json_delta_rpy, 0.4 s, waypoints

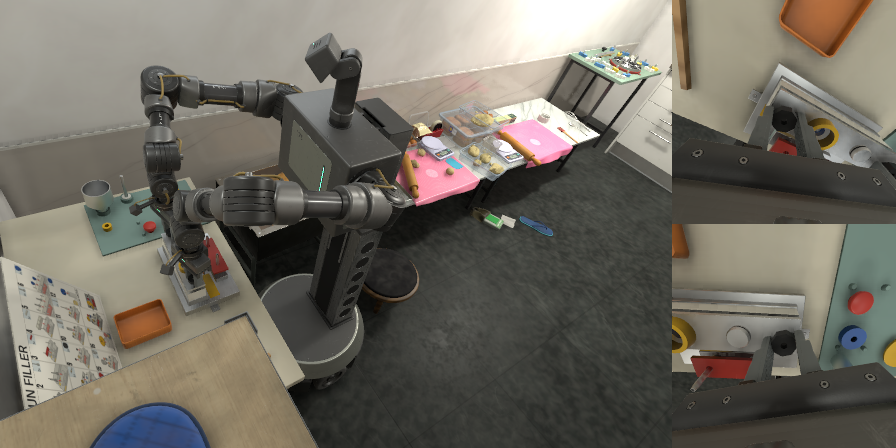R 511 -135 118, 0 0 -100, 28 -96 0, 29. L 508 61 117, 0 0 -100, 30 -95 0, 29. Base. Camera 684 779 1118, -48 -52 -71, -83 53 17

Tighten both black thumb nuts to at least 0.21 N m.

{"right": {"position": {"x": 0.2, "y": 0.0, "z": -0.2}, "rotation": {"roll": 0.0, "pitch": 0.0, "yaw": -1.0}, "grip": 0.36}, "left": {"position": {"x": 0.2, "y": -0.1, "z": 0.9}, "rotation": {"roll": 0.0, "pitch": 0.0, "yaw": -1.1}, "grip": 0.36}, "base": {"forward": 0.2, "left": 0.0, "turn_left": 0.0}}
